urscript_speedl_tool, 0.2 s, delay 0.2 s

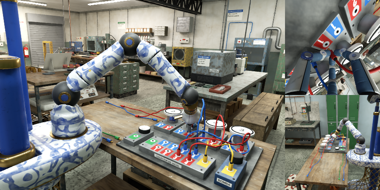R 261 420 961, 24 78 57, 31 -62 72, 10, tips 0 -14 143, 11 6 144, -11 5 144. Base. Camera 1363, 1 26 96, 100 -3 0

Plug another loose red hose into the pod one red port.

speedl(in_tool([0.009, -0.008, 0.015, 0.09, 0.02, 0.01]), a=5)
rq_move(237)
set_thumb([0.000, 0.000, 0.000])
set_index([0.000, 0.000, 0.000])
set_middle([0.000, 0.000, 0.000])
set_base([0.000, 0.000, 0.00])
